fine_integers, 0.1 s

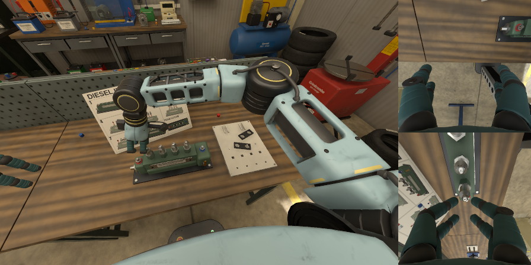R 427 135 191, 2 24 -97, -99 11 1, 21, tips 19 -18 131, 19 19 131, -19 18 131, -19 -18 131. L 316 398 306, 0 0 -100, 0 -100 0, 112, tips 19 66 131, 19 -66 131, -19 -66 131, -19 66 131. Base. Head -13 52. Camera 127 -14 597, 60 -14 -78, -22 -98 0
42697,13505,19100,-19654,22045,2512,2112,1856,-1843,13121,1857,1889,13090,-1857,1838,13103,-1857,-1837,13096,31570,39809,30598,31414,5,-29,11170,1855,6610,13104,1857,-6609,13103,-1857,-6610,13103,-1857,6612,13102,0,0,0,-2213,9000

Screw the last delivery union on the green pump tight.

41701,13286,19027,-26074,14908,3349,2116,1856,-1837,13124,1857,1906,13091,-1857,1841,13098,-1857,-1809,13114,31557,39807,30574,31412,2,-41,11170,1855,6610,13104,1857,-6609,13104,-1857,-6610,13103,-1857,6614,13101,2,-3,-2,-2215,9000
